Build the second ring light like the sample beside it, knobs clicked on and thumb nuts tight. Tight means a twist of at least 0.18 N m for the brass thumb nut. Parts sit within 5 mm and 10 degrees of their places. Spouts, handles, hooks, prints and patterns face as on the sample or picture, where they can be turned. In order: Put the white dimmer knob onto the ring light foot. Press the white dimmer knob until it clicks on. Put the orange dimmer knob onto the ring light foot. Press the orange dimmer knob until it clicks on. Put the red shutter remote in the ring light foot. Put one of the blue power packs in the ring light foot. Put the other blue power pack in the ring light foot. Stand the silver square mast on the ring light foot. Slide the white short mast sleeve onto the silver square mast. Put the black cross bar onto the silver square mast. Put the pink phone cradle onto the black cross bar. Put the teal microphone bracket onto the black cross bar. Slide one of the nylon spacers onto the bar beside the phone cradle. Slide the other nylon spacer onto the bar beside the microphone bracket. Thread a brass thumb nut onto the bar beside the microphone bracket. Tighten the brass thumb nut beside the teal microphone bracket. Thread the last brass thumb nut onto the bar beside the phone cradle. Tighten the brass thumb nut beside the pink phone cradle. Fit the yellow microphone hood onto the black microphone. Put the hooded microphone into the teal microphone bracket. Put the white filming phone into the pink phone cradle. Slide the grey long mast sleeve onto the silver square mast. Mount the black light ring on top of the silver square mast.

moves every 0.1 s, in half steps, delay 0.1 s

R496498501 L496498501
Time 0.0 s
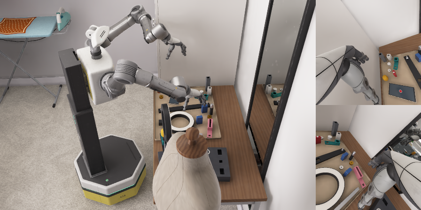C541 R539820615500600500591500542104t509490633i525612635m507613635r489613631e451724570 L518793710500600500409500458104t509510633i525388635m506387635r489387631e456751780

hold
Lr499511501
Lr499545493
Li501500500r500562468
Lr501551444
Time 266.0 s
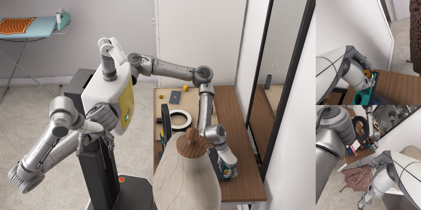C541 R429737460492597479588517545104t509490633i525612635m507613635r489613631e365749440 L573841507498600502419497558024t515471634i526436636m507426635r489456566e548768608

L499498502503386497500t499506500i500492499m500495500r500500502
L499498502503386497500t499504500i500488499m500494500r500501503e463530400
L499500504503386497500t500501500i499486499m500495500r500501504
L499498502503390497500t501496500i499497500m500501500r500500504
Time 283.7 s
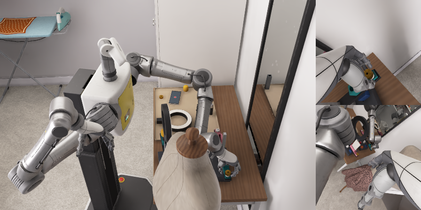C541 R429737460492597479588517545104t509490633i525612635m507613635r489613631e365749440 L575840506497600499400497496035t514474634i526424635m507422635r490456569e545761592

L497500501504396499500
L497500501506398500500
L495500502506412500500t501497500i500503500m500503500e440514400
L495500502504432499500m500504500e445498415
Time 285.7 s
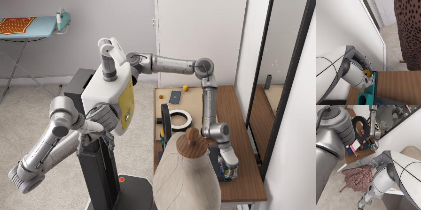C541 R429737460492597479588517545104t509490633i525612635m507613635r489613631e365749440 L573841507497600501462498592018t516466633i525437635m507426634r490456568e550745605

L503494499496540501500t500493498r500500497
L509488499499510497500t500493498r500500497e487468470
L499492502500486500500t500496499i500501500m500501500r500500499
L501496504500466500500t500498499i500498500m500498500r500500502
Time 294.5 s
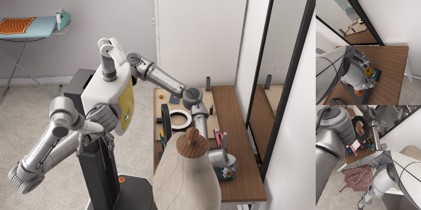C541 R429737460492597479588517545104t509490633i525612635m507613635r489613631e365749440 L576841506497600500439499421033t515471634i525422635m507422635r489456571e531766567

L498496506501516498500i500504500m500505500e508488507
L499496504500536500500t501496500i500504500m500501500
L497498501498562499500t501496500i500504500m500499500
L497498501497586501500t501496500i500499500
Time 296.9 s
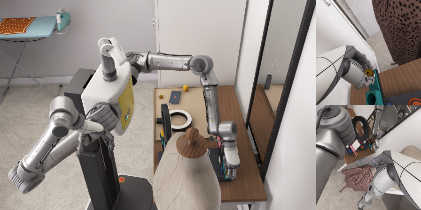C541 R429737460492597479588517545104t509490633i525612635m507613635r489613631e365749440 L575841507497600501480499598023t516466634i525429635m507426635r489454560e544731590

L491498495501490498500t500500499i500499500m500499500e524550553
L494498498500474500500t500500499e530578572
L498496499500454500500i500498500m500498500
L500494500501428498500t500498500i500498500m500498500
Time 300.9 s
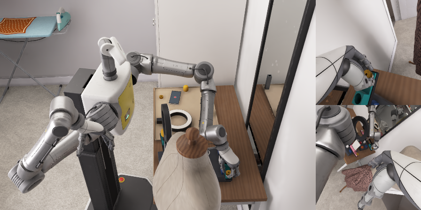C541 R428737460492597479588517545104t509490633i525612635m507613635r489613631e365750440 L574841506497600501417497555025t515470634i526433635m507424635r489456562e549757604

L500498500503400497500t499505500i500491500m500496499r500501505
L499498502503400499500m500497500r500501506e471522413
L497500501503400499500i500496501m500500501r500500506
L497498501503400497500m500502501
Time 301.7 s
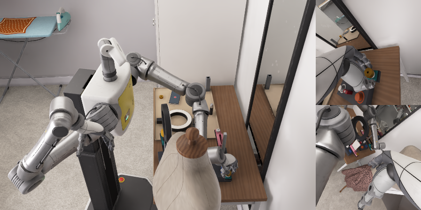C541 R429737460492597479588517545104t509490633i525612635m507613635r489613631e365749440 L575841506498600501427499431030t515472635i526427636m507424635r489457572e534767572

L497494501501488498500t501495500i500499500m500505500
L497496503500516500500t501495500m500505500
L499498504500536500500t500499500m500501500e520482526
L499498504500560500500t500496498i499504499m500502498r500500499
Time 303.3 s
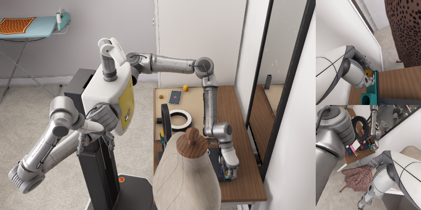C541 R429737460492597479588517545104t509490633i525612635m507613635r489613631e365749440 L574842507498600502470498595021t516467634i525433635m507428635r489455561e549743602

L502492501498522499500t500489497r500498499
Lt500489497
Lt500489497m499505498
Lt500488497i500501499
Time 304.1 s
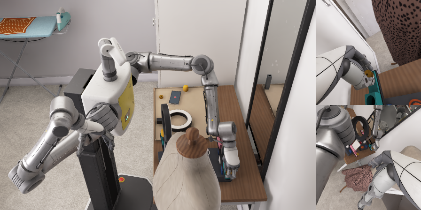C541 R429737460492597479588517545104t509490633i525612635m507613635r489613631e365749440 L575841507498600501480499598021t515468634i525434634m506428635r489453560e546735595

L494498504497488501500t500501500i500499500m500499500
L494498504499470502500
L497500503500448500500i500498500m500499500
L501498503501422498500t500501500m500499500
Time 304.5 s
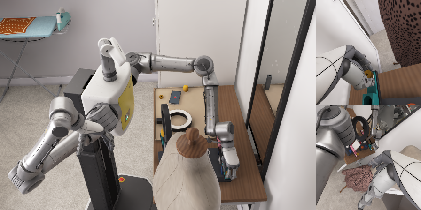C541 R429737460492597479588517545104t509490633i525612635m507613635r489613631e365749440 L574841507497600501460498591024t515470634i525432634m506426636r489453560e550748606

L502498501501404498500t499504500i500495501m500496500e497572501
L500498500501396498500t499505500i500494500m500496499r500502504
L497498497503396499500i500494500r500501505e483532439
L498498499503396499500m501500500r500501506
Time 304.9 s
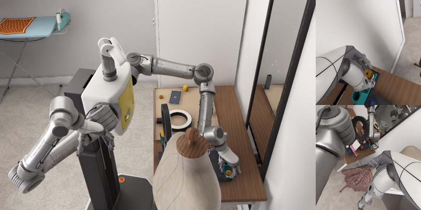C541 R429737460492597479588517545104t509490633i525612635m507613635r489613631e365749440 L575841507497600499409498542034t514474634i525426635m506422635r489455564e549759603

L500498500503396499500m501502500r500501506e471524413
L499500502504396499500r500501505
L497498501504396499500r500501504e455524399
L496500501504396499500r500501502
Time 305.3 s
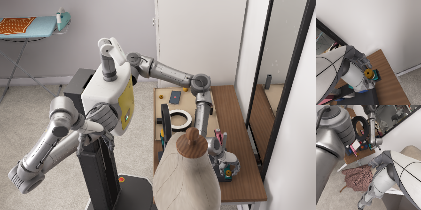C541 R429737460492597479588517545104t509490633i525612635m507613635r489613631e365749440 L576841506498600498405497468034t514475634i525424635m507423635r489456570e542765585

L496500501504404499500t500497500i500501500m500502500e440520394
L495500502504420501500t501495500i500504500m500505500e443502403
L497496503504444501500t501495500
Lt501496500i500504500m500505500
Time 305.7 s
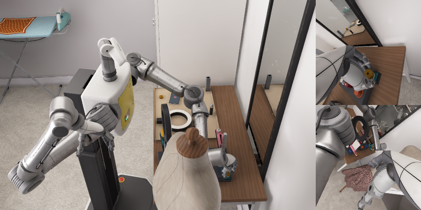C541 R429737460492597479588517545104t509490633i525612635m507613635r489613631e365749440 L575841506497600499438498421027t515470634i525428635m507427635r489457571e532767568

L497496503501506498500t500499500i500504500m499500500
L497498503501530498500t500501500
L497498503498552499500i500504501e534480542
L499498504497576501500i500504501
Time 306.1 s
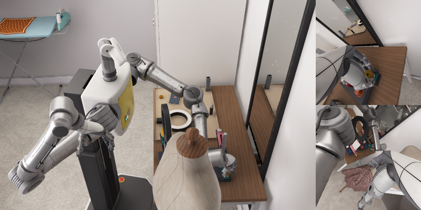C541 R429737460492597479588517545104t509490633i525612635m507613635r489613631e365749440 L575841506498600500425499434025t515471634i525432636m506427635r489457571e535765573

L497498503497596501500i500505500e550482586
L496498505498602499500i500507499m501500500
L496498505496604501500i500507500e541478593
L496498505496606501500t501495499i500502499m500502499
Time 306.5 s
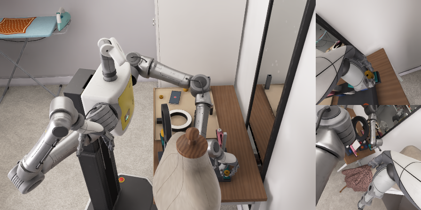C541 R429737460492597479588517545104t509490633i525612635m507613635r489613631e365749440 L575841506498600500400498499024t515472635i526438636m507427635r489457571e545760591

L496498505496606501500t501489498i499502499m500504499r500500498e528480582
L498500506496604501500t502485496i499504497m500505498r500500497
L500498506496604501500t501487497i498507497r500500497e515468554
L498498506497606501500t501488497i498509497m500506498r500500497
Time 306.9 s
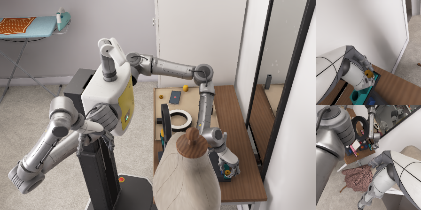C541 R429737460492597479588517545104t509490633i525612635m507613635r489613631e365749440 L574841506498600501427498568020t515468634i526436636m507428635r489456568e550755606

L498498506497598503500t501489497r500500497
L495500502497580503500t501489497r500500497e485406440
L501496503496554501500t501489497r500499497
L506490502t501488497r500499497
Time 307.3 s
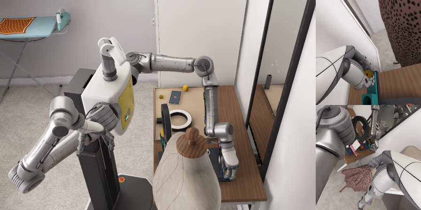C541 R429737460492597479588517545104t509490633i525612635m507613635r489613631e365750440 L574842507497600500476499597020t515469634i525437636m507429634r489456564e548738598

L501492503498496499500t500493498i499505498m500503499r500500499
L496498505500472500500t500498500i500501500m500501500r500501501
L500498506502448501500t500499500i500499500m500499500r500501502
L503498503502422501500t500500499i500499500m500499500
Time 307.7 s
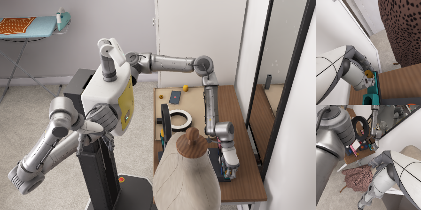C541 R429737461492597479588517545104t509490633i525612635m507613635r489613631e365749439 L574841507497600500460498592022t515470634i526436636m507428635r489457564e550747606

L501498498501404498500t500501500i500499500m500499500e498576499
L501498498501396498500i500499500
L498498499503394499500t499504500i499496499m500497499e484534443
L499500502503394499500t499505500i499491499m500495499r500500503
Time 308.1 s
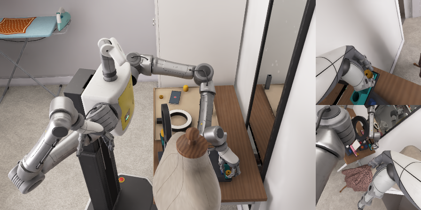C541 R428737460492597479588517545104t509490633i525612635m507613635r489613631e365750440 L575841506497600499409497542026t515472634i526433636m507425635r489457565e549759603

L499500502504396499500t499503500i499487499m499495500r500500504e471522409
L499500504504396499500i500489499r500500505
L497496501504396499500i500497500m500500501e456524397
L496500501504396499500i501502501m500502500
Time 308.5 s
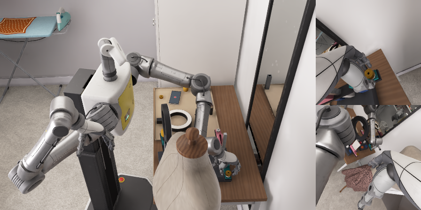C541 R429737460492597479588517545104t509490633i525612635m507613635r489613631e365749440 L576841507497600498405497469038t514475634i525421635m507420635r489457570e542765586

L496498499504402499500t501497500i501501501m500502500r500500501e439520396
L496500501504420499500t501495500i500503500m500505500e441504403
L497496501504446499500i500505500
L497496503t501497500i500505500m500505500
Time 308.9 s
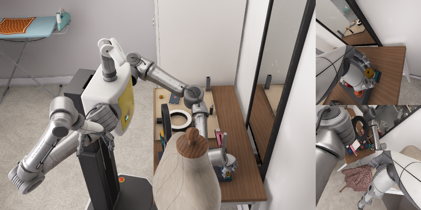C541 R429737460492597479588517545104t509490633i525612635m507613635r489613631e365749439 L575841506497600499438498422029t515470634i526425635m507425635r489457571e532767568

L497496503501504498500t500497500i500505500m500499500
L497498503498528499500t500497500i500505500m500499500
L497498503498552499500t500500501i500505500e534480542
L499498504498578499500t500499500i500501500m500502500
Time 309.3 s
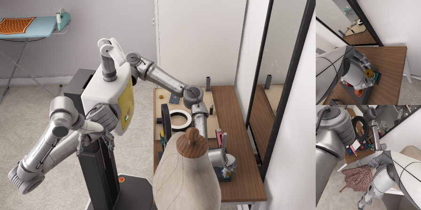C541 R429737460492597479588517545104t509490633i525612635m507613635r489613631e365749440 L575841506498600500425498433025t515469635i526431636m507425635r489457571e536765573

L499498504498596499500t500494498i499502499m500504499r500500499
L496500505497604501500t501489496i499503498m500506498r500500497
L496498505497604501500t501490497i499504499
L496498505496604501500t500490497i500504499m500506498r500500497
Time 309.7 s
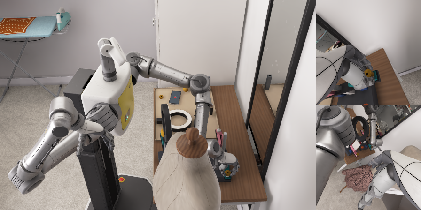C541 R429737460492597479588517545104t509490633i525612635m507613635r489613631e365749440 L575841506498600501400498499021t516467633i525432635m507427635r489457569e545760591

L496498505496604501500t500491498r500500497e528482584
L497498503496606501500t500491498r500500497
L499498504496606501500t500490498r500499497e515468554
L498498506497606501500t500490497r500499497
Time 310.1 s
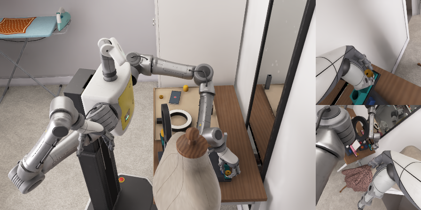C541 R429737460492597479588517545104t509490633i525612635m507613635r489613631e365749440 L574841507498600501427498568021t516467634i526433635m507427635r489456565e550755606

L498498506497598503500t500490497r500499497
L496498501495580502500t500490497i499504499r500499497e485404442
L500494500496556501500t500490497
L506490502496526499500t500490497r500499499
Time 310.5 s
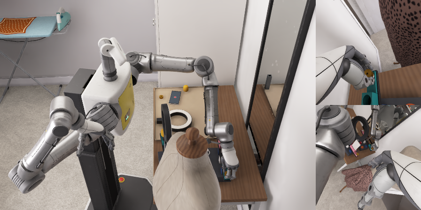C541 R429737460492597479588517545104t509490633i525612635m507613635r489613631e365750440 L574842507497600500477499597020t516466634i526433635m507427635r489455561e547737597

L506490502t500490497r500498499
Lt500489497i500502499
L499496504500500500500t500489497
Lt500489497
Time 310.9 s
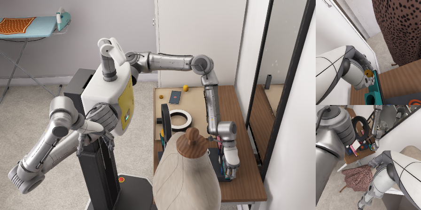C541 R429737461492597479588517545104t509490633i525612635m507613635r489613631e365749440 L575841507498600500479500598020t516467634i526433634m507427635r489453560e546734595

Lt500490498
L496498501t500494499i499502500m500503500
L496498501500496500500t500499500i500501500m500501500
L496498501500488500500t500500499i500499500m500499500
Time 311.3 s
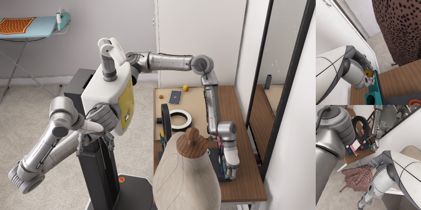C541 R429737460492597479588517545104t509490633i525612635m507613635r489613631e365749440 L575841507498600500479500598022t515468634i525433635m507427635r489453560e546735595

L497498501500472500500
L499498502500450500500t500500499i500498500m500498500
L501498503501422498500i500498500
L501496503501404498500t500503500i500496500m500496500e499578508
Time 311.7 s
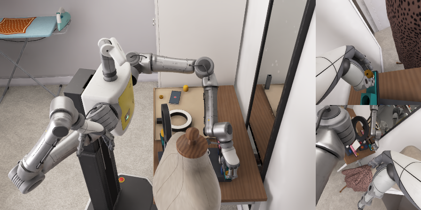C541 R429737461492597479588517545104t509490633i525612635m507613635r489613631e365749440 L575841507498600500446498584025t515469633i526431635m507425635r489453560e550752608

L498496499501396498500
L497498497503396499500e483534439
L498500499503396499500t500502501i500497501m500501500r500502504
L497500501503396499500t500502501r500501505e471526413
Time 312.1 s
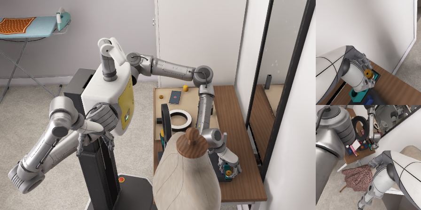C541 R429737460492597479588517545104t509490633i525612635m507613635r489613631e365749440 L575840506498600499403498524031t515472634i526427635m507422635r489454561e548761599

L497502501504396499500i500497500m500502500r500501506e462524404
L499500502504396499500t500501500r500501505
L497498501504396499500i500499500r500502504e445528398
L495500502504402501500t501497500i500502500m500502500r500502504e441518396
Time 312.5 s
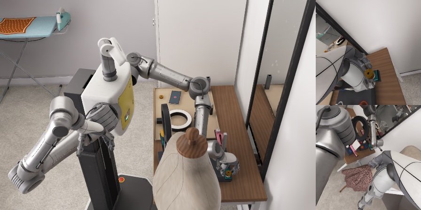C541 R429737460492597479588517545104t509490633i525612635m507613635r489613631e365749440 L576841506498600498413498451033t515474634i526425635m507424635r489456568e539766580

L496500501504422501500t501495500i500504500m500505500r500501503e442502405
L497498501503446499500i500504500
Lt501496500i500504500m500505500
L497496503500504500500t500499500i500504500m500499500
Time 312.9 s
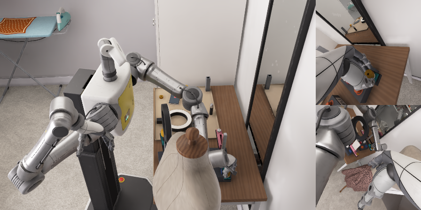C541 R429737460492597479588517545104t509490633i525612635m507613635r489613631e365749440 L576841506498600499440498420025t515470634i526429635m507427636r489457571e531767568

L497496503500530500500t500501500i500504500
L497498503500552500500i500504500e532480541
L497498503498578499500t500496499i499500500m500503499
L497498503498596499500t501491498i499501499m500505498r500500498
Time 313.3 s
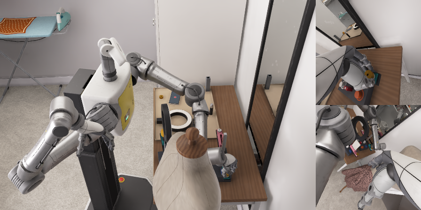C541 R429737460492597479588517545104t509490633i525612635m507613635r489613631e365749440 L575841506498600500416498446024t515470634i525433635m507427635r489457571e538763577

L496498505498602499500t501487497i499503499m499507498r500500497
L496500505497604501500t501488497r500500497
L498500506497604501500t501490497r500500497
L497500508496604501500t500490498m500507498r500500497e528478582
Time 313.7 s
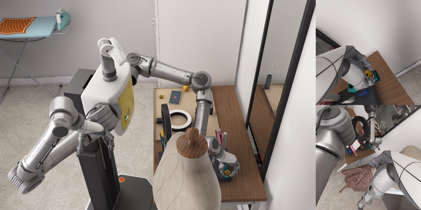C541 R429737460492597479588517545104t509490633i525612635m507613635r489613631e365749440 L575841506499600501402499518020t516467634i525434635m506427635r489457568e547759595

L497498508496604501500t500491498r500500497
L499498508497606501500t500491498r500499497
L500500506497606501500t500491498r500499497e508456532
L500500506497598501500t500491498r500499497
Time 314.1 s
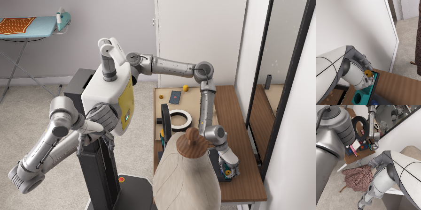C541 R429737460492597479588517545104t509490633i525612635m507613635r489613631e365749440 L574841507499600501441498581020t516467634i525434635m507427635r489456564e550752607

L497498503497580503500t500491498r500499497
L499496502496554501500t500491497m500508497
L504492501t499491497r500499499
L501494503500496500500t500495498i500501499m500505498
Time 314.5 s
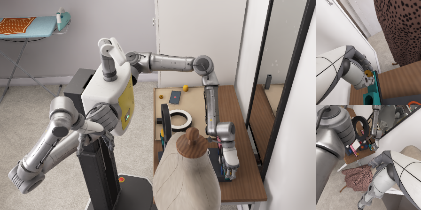C541 R429737460492597479588517545104t509490633i525612635m507613635r489613631e365749440 L574841507498600500478500598020t516467634i525435635m507428635r489455561e548738599

L499496504500472500500t500499500i500499500m500501500r500500501
L499498504500448500500t500499500m500499500
L501498503500422500500t500499500i500498500m500499500e507588534
L500498500500404500500t500501500m500499500
